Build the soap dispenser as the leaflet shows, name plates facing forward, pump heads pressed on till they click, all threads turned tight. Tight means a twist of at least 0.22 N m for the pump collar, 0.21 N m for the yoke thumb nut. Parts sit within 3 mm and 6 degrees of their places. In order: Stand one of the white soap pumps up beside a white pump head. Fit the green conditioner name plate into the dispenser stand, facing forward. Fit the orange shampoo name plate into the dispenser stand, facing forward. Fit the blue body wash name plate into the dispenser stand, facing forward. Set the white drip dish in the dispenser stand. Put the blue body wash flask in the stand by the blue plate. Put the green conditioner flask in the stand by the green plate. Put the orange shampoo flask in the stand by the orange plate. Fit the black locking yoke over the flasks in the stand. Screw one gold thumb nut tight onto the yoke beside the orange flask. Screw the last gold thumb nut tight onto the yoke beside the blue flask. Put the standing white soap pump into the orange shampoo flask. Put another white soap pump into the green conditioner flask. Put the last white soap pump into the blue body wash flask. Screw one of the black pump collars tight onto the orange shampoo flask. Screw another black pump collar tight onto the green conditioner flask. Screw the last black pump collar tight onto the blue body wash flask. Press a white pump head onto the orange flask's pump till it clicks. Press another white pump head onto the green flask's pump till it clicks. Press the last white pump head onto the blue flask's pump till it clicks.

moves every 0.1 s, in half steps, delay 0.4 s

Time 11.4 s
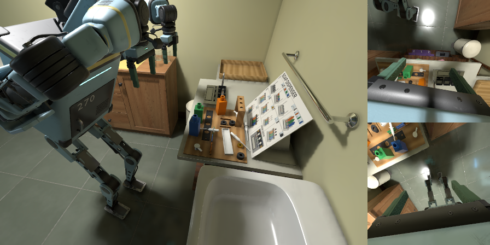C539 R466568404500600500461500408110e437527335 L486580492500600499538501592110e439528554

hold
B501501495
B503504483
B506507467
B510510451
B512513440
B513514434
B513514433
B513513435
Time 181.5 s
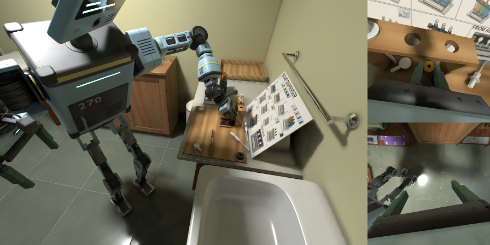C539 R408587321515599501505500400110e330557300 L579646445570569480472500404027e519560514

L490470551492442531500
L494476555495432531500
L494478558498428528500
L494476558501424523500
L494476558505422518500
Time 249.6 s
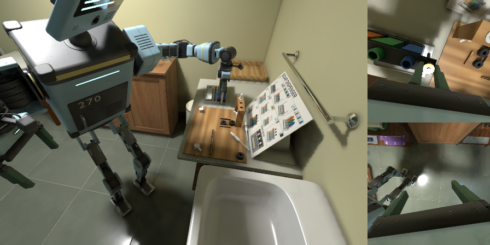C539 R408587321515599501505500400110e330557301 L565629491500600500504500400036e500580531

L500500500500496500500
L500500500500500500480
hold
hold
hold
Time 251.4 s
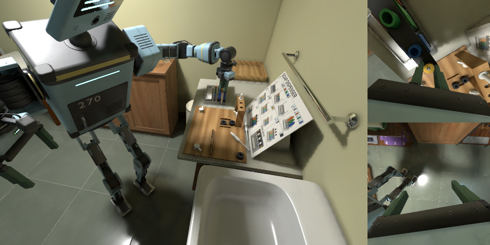C539 R408587321515599501505500400110e330557301 L565629491500600500548500412025e500580531

hold
hold
hold
hold
L500496500
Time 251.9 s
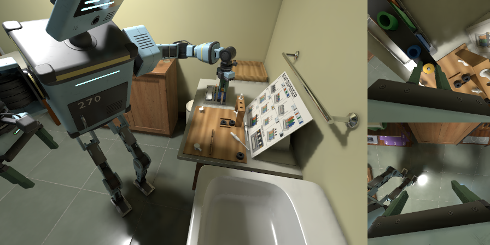C539 R408587321515599501505500400110e330557301 L565629491500600500545500411036e500580531

L500486500
L500470497500498500500
L505458491500488500500
L511452483500474500500
L518460473500458500500
L523474464500440500500
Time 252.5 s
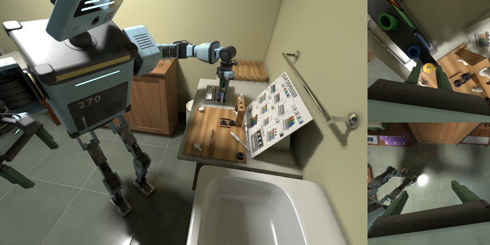C539 R408587321515599501505500400110e330557301 L565627491500600500545500411036e500580531

L527486457500430500497
L529490455500428500500
L529490455499426499500
L529490455499426499500
L529490455499428501500
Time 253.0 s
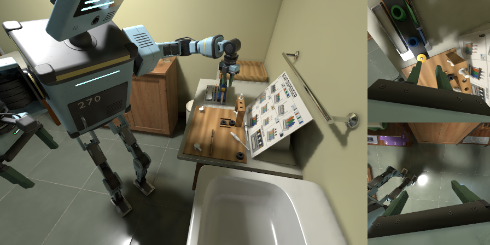C539 R408587321515599501505500400110e330557301 L569617484500600500575500434036e508572526

L529490455499426501500
L529492455499426499497
L527492457499430499500e527468457
L522496463500440500500
L518504473500456500500
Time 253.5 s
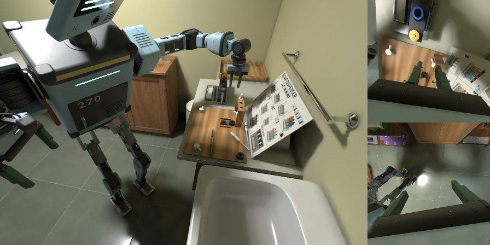C539 R408587321515599501505500400110e330557301 L578614472499600500600501498033e517557516

L512506484499474499500
L504506493499488499500
L500502500500496500500
hold
L500500500
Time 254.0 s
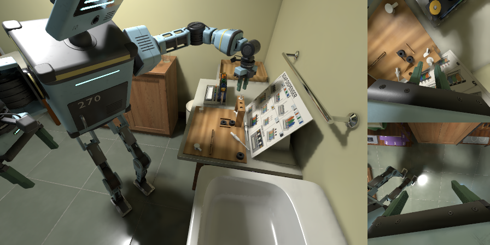C539 R408587321515599501505500400110e330557301 L584613462500600500587500550030e522551507

hold
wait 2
L501506501
L501516501
L503530503499498501500
L506542503
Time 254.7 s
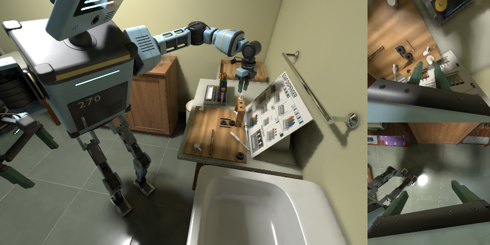C539 R408587321515599501505500400110e330557301 L584614462500600500585500553030e522551506

L504544501
L500540500500498500500
L500526500
L500512500
hold
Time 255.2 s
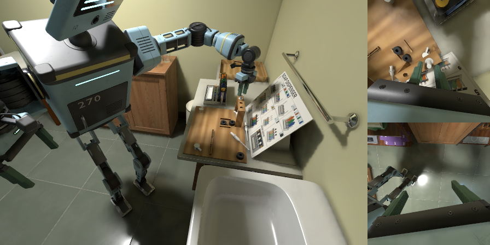C539 R408587321515599501505500400110e330557301 L585622463499600499584501553030e523552505

hold
L500500500500500500477
hold
hold
hold
hold
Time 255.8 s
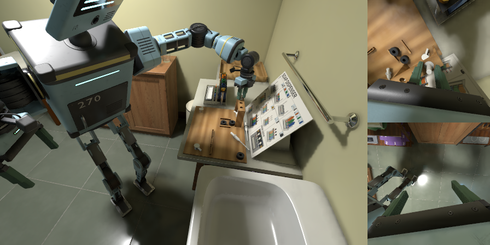C539 R408587321515599501505500400110e330557301 L585626463499600499584501554030e524553504

hold
L500494500
L500486500500500500504
L500466500
L501446501
L501430501
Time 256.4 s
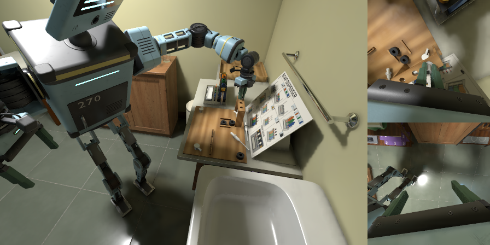C539 R408587321515599501505500400110e330557301 L585625463499600499584501554011e524553504

L501420501
L501414501
L502414504
L498420517501498499500
L495432537501496499500
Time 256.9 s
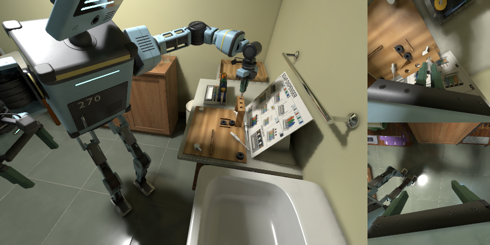C539 R408587321515599501505500400110e330557301 L585610463499600499584501554011e522550506

L492456570500492500500
L488476596500490500500
L486490611500488500500
L484496615503488500500
L483498614503488500500
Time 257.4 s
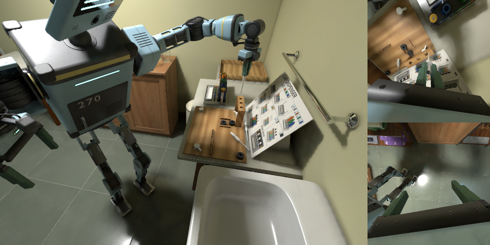C539 R408587321515599501505500400110e330557301 L584591471500600499582501557011e519547510

L484498609503488500500
L488500585503492500500e482534522
L493500557503494500500e485508519
Re501500499 L495500543e486496514
Re503502497 L495502540500496500500e488498513
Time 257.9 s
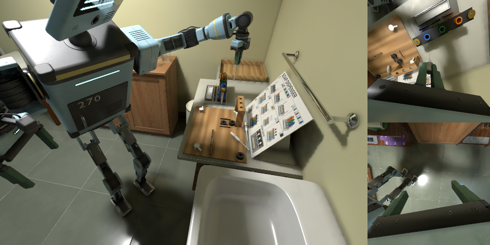C539 R408587321515599501505500400110e330557301 L580590501500600498576501565011e512564522

Re503500497 L495500540500496500500e488498513
Re503502497 L493502554500494500500e486500514
Re503502497 L489500581500492500500e481500517
L488502594500490500500e481500520
L489510584501490499500e483504517
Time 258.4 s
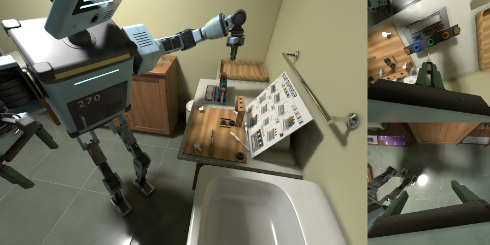C539 R408587321515599501505500400110e330557301 L577590515500600499573501569011e508565526

L491518558503494500500e486506512
L496524530
L500524508
L499518501
L500508500
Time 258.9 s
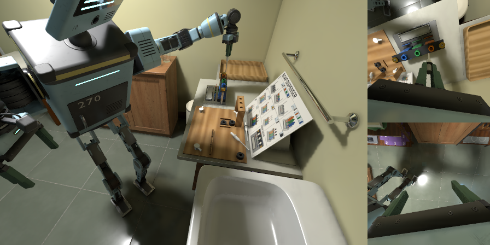C539 R408587321515599501505500400110e330558300 L574592535500600499567501574011e504566531

hold
hold
hold
hold
hold
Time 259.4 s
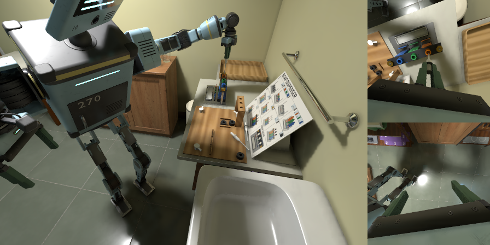C539 R408587321515599501505500400110e330557300 L574596537500600500567500574011e503567532

L500504500
L499508499
L499522499499498501500
L499534499
L500546500499500501500
L500556500
L500558500
L499554501
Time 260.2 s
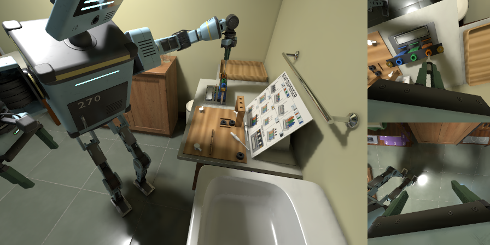C539 R408587321515599501505500400110e330557300 L574600536499600499566501575011e502568532

L499540501
L500524500
hold
hold
L500500500
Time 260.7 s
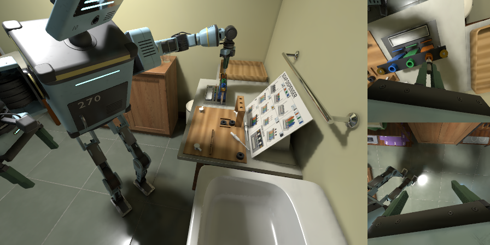C539 R408587321515599501505500400110e330557300 L574614537499600499566501575011e499571534

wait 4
L500502500
L500506500
L500508500
L501508501
L501510501
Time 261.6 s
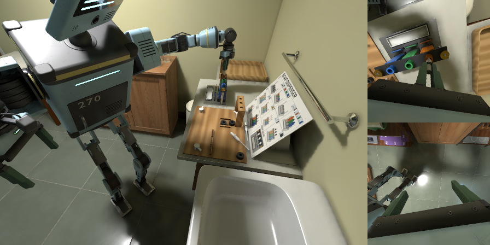C539 R408587321515599501505500400110e330557300 L574616536499600499566501575011e499571534

L500510500
L500510500
L500512500
L501502501500500500500
hold
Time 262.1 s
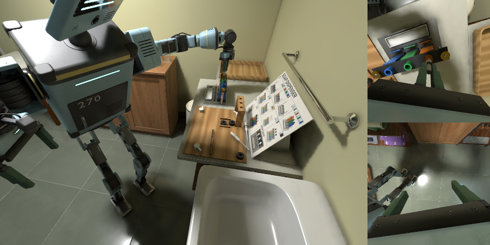C539 R408587321515599501505500400110e330557300 L574618536499600499566501575011e499571534

L500502500
hold
hold
hold
hold
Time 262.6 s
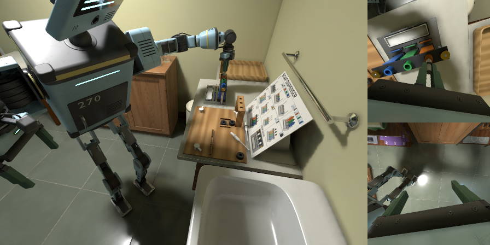C539 R408587321515599501505500400110e330557300 L574618536499600499566501575011e499571534

L500500500501500501500
L500498500
hold
L499498501
L499500501
L500502500
L500506500
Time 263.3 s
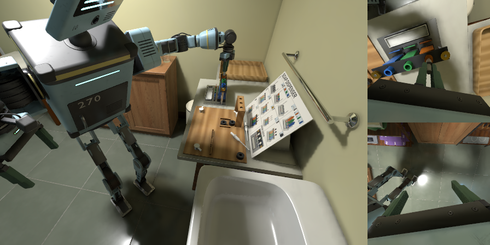C539 R408587321515599501505500400110e330557300 L574618536499600500566501575011e499571534

L500506500
L500506500
L500506500
L500508500
L500510500
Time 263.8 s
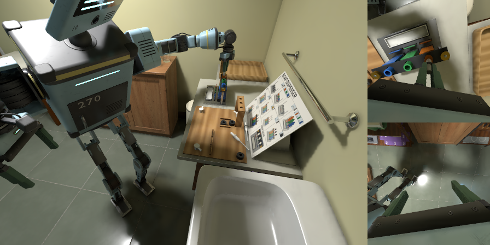C539 R408587321515599501505500400110e330557300 L574619537499600500566501575011e499571534

L500510500
L500510500
L500510500
L500510500
L500508500
